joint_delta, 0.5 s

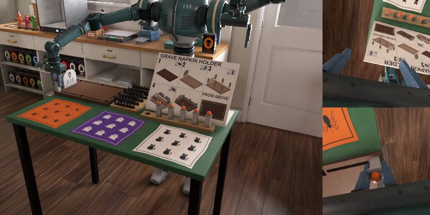R joints 71 56 -92 46 94 -70 -11, 503 -545 60, -1 -1 -100, 1 -100 1, 25. L joints -15 116 26 110 117 -90 30, 374 371 373, 0 0 -100, 0 -100 0, 110. Torso joints 460. Base. Camera 1627 620 634, -82 -38 -42, -43 90 2

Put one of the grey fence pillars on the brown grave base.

R490491502484503507493475 L499501501499501501500500 B500500500
